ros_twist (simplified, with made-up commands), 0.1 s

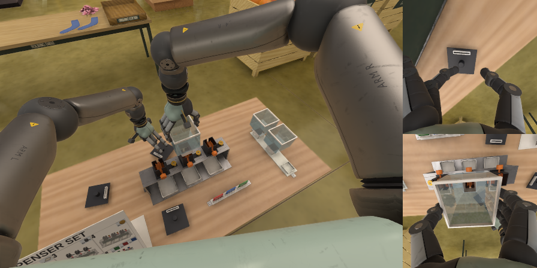R 526 16 371, 0 0 -100, -34 94 0, 97, tips 0 -60 145, 23 56 147, 0 55 147, -23 55 147. L 648 203 140, 0 1 -100, 59 81 0, 41, tips 0 30 145, 23 -102 129, 0 -29 146, -23 -99 132. Base. Camera 131 -8 863, 59 -7 -80, -12 -99 0

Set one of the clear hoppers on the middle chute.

right_twist: {linear: {x: -0.004, y: 0.000, z: -0.057}, angular: {x: 0.00, y: 0.00, z: 0.00}}
right_gripper: {position: 0.083}
right_thumb: {thumb_x: 0.000, thumb_y: 0.000, thumb_z: 0.000}
right_index: {index_x: 0.000, index_y: 0.000, index_z: 0.000}
right_middle: {middle_x: 0.000, middle_y: 0.000, middle_z: 0.000}
right_ring: {ring_x: 0.000, ring_y: 0.000, ring_z: 0.000}
left_twist: {linear: {x: 0.000, y: 0.000, z: 0.000}, angular: {x: 0.00, y: 0.00, z: 0.00}}
left_gripper: {position: 0.042}
left_thumb: {thumb_x: 0.000, thumb_y: 0.000, thumb_z: 0.000}
left_index: {index_x: 0.000, index_y: 0.000, index_z: 0.000}
left_middle: {middle_x: 0.000, middle_y: 0.000, middle_z: 0.000}
left_ring: {ring_x: 0.000, ring_y: 0.000, ring_z: 0.000}
cmd_vel: {linear: {x: 0.000, y: 0.000}, angular: {z: 0.00}}
